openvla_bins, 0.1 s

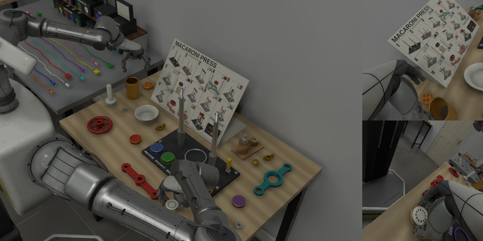R -33 288 1311, -1 74 67, -83 -38 41, 41, tips 13 19 134, 26 76 136, 7 76 135, -11 45 61. L -202 -231 1681, -1 75 66, -97 16 -20, 77, tips 11 -4 134, 26 -97 135, 7 -98 135, -11 -43 71. Base. Camera 1869, 2 -74 -67

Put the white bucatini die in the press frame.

128 128 128 128 128 128 64 128 128 128 128 128 128 128 128 128 127 129 128 135 129 146 128 129 129 191 128 128 128 128 128 128 128 128 128 128 128 128 128 128 128
